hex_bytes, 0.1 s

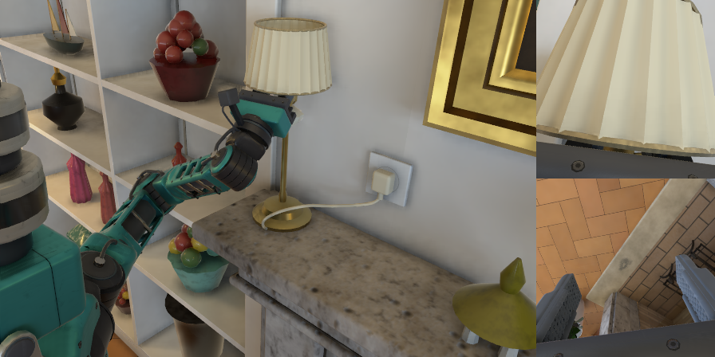R 182 543 129, 0 100 0, -3 0 100, 94. L 38 210 832, 41 -62 67, 86 0 -52, 31. Camera 1659, 1 46 89, 100 -2 0

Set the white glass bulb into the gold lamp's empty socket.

8008008008008008000007FC7FB7F9800800800B4C
